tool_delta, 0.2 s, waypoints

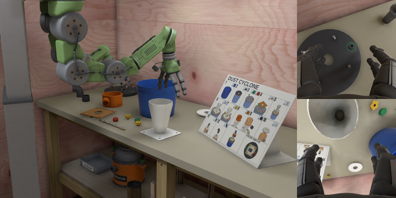R 110 401 1618, 10 99 9, -53 -2 85, 126, tips 18 -74 147, 18 74 147, -18 74 147, -18 -74 147. L -147 514 2263, 54 82 20, 35 0 -94, 111, tips 18 64 147, 18 -63 147, -18 -63 147, -18 64 147. Base. Camera 594, 0 27 96, 100 0 0

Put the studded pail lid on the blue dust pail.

R500500500 L501501503500500500501t500500500i500500500m500500500r500500500 B500500500
